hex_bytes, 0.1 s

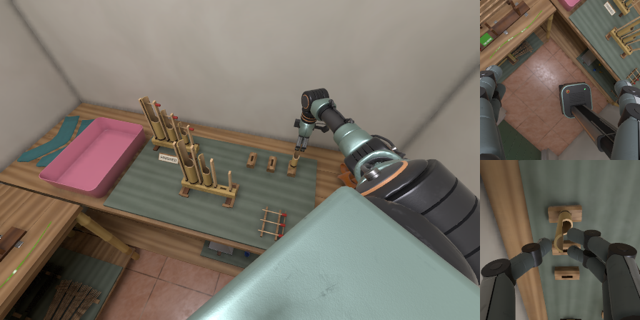R 258 681 621, 1 100 4, -26 4 -96, 17, tips 0 -18 145, 12 16 146, -12 16 146. L -519 157 -55, -9 90 42, 87 -14 47, 126, tips 0 75 145, 12 -74 147, -12 -74 147. Base. Head -38 52. Camera 877, 0 79 62, 100 0 0

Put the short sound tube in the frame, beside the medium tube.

7F080D7EB86F817950ACE800800800800800800800800800800800800800800800000800800800800800800800800800800800800800800
